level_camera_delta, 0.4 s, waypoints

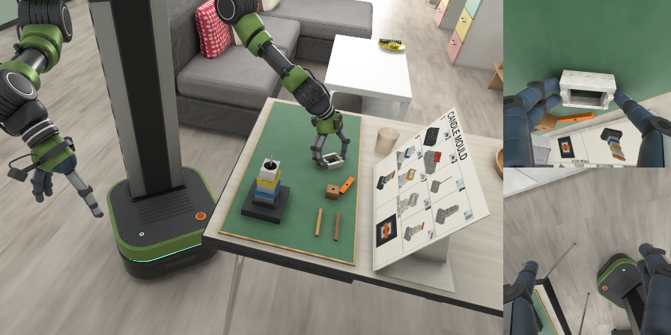R -351 568 529, 5 99 -12, -92 9 39, 126, tips 0 -75 146, 12 74 147, -12 74 147. L 303 729 915, 18 90 -39, 91 1 42, 69, tips 0 43 146, 12 -43 146, -12 -42 146. Base. Camera 1518, 4 65 76, 100 -6 0

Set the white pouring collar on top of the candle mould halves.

R500500500 L500501500500500500487t500490499i500509500m500509500
